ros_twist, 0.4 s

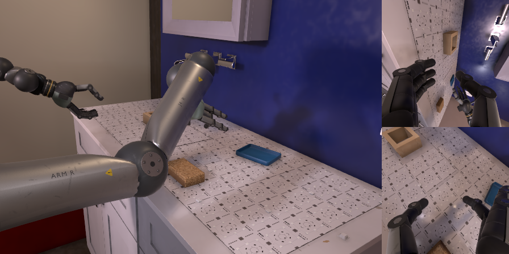R 725 100 990, 46 47 -75, 79 -60 10, 70, tips 0 -44 144, 23 101 130, 0 43 145, -23 103 129. L 514 421 1004, 89 -15 -43, 43 -7 90, 40, tips 0 30 145, 23 -28 146, 0 -28 147, -23 -28 146. Camera 227 -668 1311, 51 79 -34, 85 -53 3

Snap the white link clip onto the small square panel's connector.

right_twist: {linear: {x: -0.052, y: -0.132, z: 0.055}, angular: {x: 0.19, y: -0.14, z: 0.17}}
right_gripper: {position: 0.070}
right_thumb: {thumb_x: 0.000, thumb_y: -0.004, thumb_z: 0.001}
right_index: {index_x: 0.000, index_y: 0.000, index_z: 0.000}
right_middle: {middle_x: 0.000, middle_y: 0.000, middle_z: 0.000}
right_ring: {ring_x: 0.000, ring_y: 0.000, ring_z: 0.000}
left_twist: {linear: {x: 0.000, y: -0.001, z: 0.000}, angular: {x: 0.00, y: 0.00, z: 0.00}}
left_gripper: {position: 0.040}
left_thumb: {thumb_x: 0.000, thumb_y: 0.000, thumb_z: 0.000}
left_index: {index_x: 0.000, index_y: 0.000, index_z: 0.000}
left_middle: {middle_x: 0.000, middle_y: 0.000, middle_z: 0.000}
left_ring: {ring_x: 0.000, ring_y: 0.000, ring_z: 0.000}
